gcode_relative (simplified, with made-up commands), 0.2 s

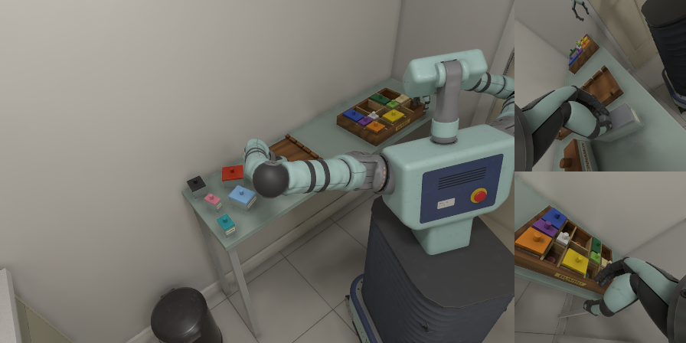R 464 -184 143, 0 0 -100, 100 0 0, 36, tips 13 15 104, 20 64 106, 5 63 106. L 340 420 67, -1 0 -100, -55 84 1, 7, tips 13 -30 103, 20 -49 105, 5 -50 104. Base. Camera -584 588 978, 73 -6 -68, -20 -97 -13

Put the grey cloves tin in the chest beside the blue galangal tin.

T1 G91 G1 X0.0 Y0.0 Z0.0 A0.0 B0.0 C0.0 S35.6
T2 G91 G1 X0.0 Y0.3 Z0.5 A0.0 B-0.2 C0.0 S0.0
T2 M100 (thumb) -0.6 3.6 0.8
